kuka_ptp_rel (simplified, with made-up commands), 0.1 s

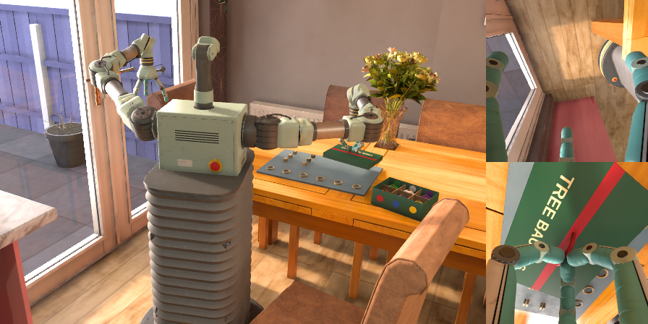R joints 88 73 -78 86 -135 124 -5, 456 -526 893, 0 0 -100, -91 43 0, 3, tips 0 -12 132, 7 5 131, -6 4 132. L joints 119 51 -101 77 -124 133 -113, 520 392 1043, 0 0 -100, 0 -100 0, 142, tips 0 82 147, 71 -41 147, -71 -41 147. Torso joints 258. Base. Camera -1516 -424 1619, 91 17 -38, 19 -98 1

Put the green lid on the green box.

R: PTP_REL {A1 0.48, A2 2.98, A3 -0.09, A4 1.24, A5 -0.25, A6 0.62, A7 -1.49}
R: GRIP(0.0)
